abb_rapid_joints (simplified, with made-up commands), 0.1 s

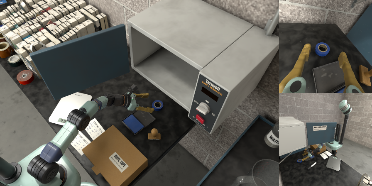R joints -15 72 50 -85 39 -72, 622 10 806, 77 -44 -46, -49 -87 1, 83. Torso joints 592. Camera 143 -479 1795, 39 46 -80, 73 -69 -3
MoveAbsJ [-15.5,71.9,50.3,-84.9,39.1,-72.3], v10, fine, tool0;
g_MoveTo 82.9;
Set_torso [591.8];

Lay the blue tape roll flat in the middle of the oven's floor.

MoveAbsJ [-13.6,73.6,48.6,-86.8,35.4,-72.9], v80, fine, tool0;
